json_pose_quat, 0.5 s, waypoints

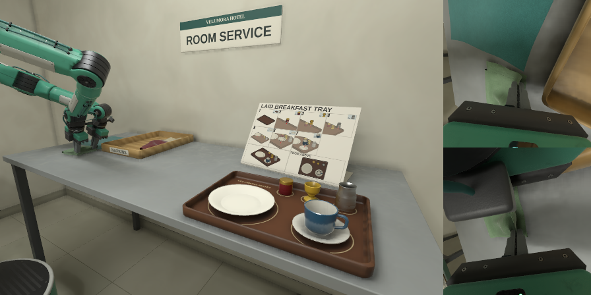R 477 -89 29, 12 42 -90, 8 -91 -42, 2. L 570 -76 27, -10 41 -91, 8 -91 -42, 3. Base. Camera -118 -1288 335, 83 49 -25, 51 -86 0
{"right": {"position": [0.477, -0.089, 0.029], "rotation": [0.216, -0.974, -0.024, -0.068], "gripper": 0.002}, "left": {"position": [0.570, -0.076, 0.027], "rotation": [0.211, -0.975, -0.051, 0.038], "gripper": 0.003}, "base": [0.000, 0.000, 0.000]}

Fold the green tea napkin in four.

{"right": {"position": [0.477, -0.095, 0.024], "rotation": [0.221, -0.973, -0.024, -0.069], "gripper": 0.001}, "left": {"position": [0.571, -0.083, 0.021], "rotation": [0.216, -0.974, -0.050, 0.041], "gripper": 0.000}}
